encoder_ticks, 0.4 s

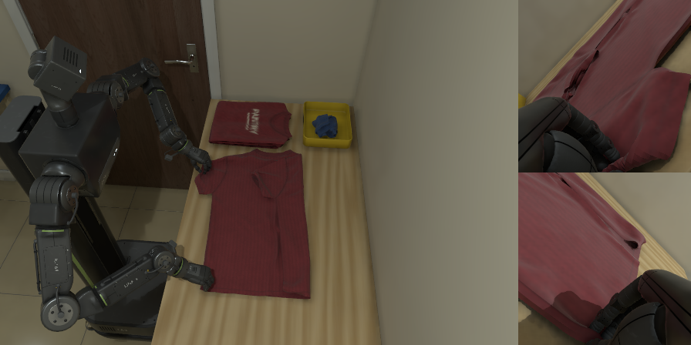R joints 3 52 -33 120 11 -58 52, 444 -241 14, 11 0 -99, 99 3 11, 4, tips 13 30 105, 18 46 106, 3 46 105, -10 42 102, -23 47 92. L joints 9 73 -59 133 -5 -49 77, 358 238 15, 12 -2 -99, -98 18 -13, 7, tips 13 -27 104, 18 -46 106, 3 -47 105, -11 -46 102, -23 -47 92. Torso joints 748. Base. Camera 663 -822 1265, -5 65 -76, 100 8 1
2082,2643,1667,3418,2169,1386,2641,4,13,30,105,18,46,106,3,46,105,-10,42,102,-23,47,92,2151,2883,1374,3557,1989,1488,2923,7,13,-27,104,18,-46,106,3,-47,105,-11,-46,102,-23,-47,92,748,0,0,2048

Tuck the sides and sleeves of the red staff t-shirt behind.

2081,2642,1667,3418,2167,1387,2642,0,13,40,104,18,39,104,3,39,105,-10,39,102,-23,41,92,2150,2883,1374,3556,1989,1488,2923,0,13,-33,104,18,-38,104,3,-39,105,-11,-38,102,-23,-40,92,748,0,0,2048
